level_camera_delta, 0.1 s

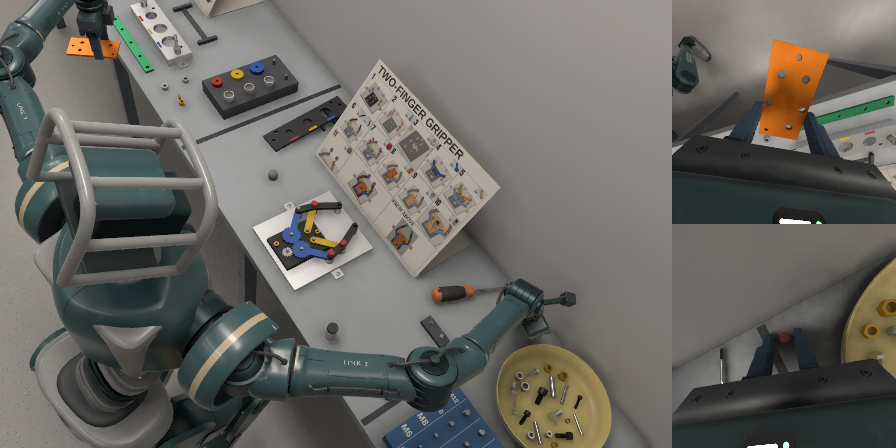R 596 1178 524, 46 87 15, 32 0 -95, 28. L -455 1075 1165, 0 100 0, -3 0 100, 58. Base. Camera 1995, 11 84 53, 99 -13 0

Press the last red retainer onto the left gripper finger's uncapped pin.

R500500500500500500474 L500500500500500500490 B500500500
